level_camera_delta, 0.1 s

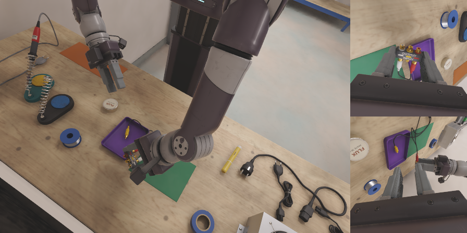R -101 455 428, 44 59 -68, 75 -66 -8, 28. L -24 518 229, -53 83 19, -50 -48 72, 50. Camera 588, 14 79 59, 98 -18 0

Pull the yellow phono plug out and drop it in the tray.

R500500500500500500500 L505502490480523495490
